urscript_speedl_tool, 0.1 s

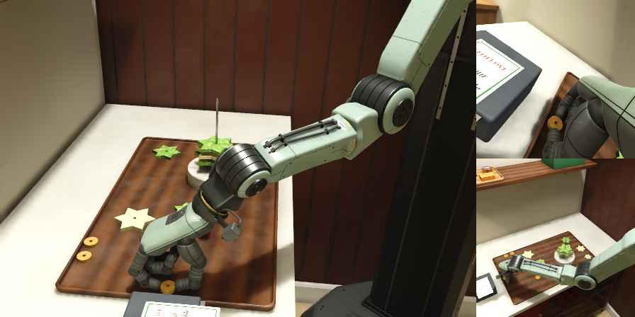R -101 614 647, 0 100 -9, -100 0 5, 11, tips 22 34 128, 23 76 130, 8 52 86, -14 49 77. Base. Camera 624, 2 47 88, 100 -4 0

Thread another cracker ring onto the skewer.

speedl(in_tool([-0.062, -0.012, -0.154, 0.00, 0.00, 0.00]), a=5)
rq_move(234)
set_thumb([0.000, 0.000, 0.000])
set_index([0.000, 0.000, 0.000])
set_middle([0.000, 0.000, 0.000])
set_ring([0.000, 0.000, 0.000])
set_base([0.000, 0.000, 0.00])
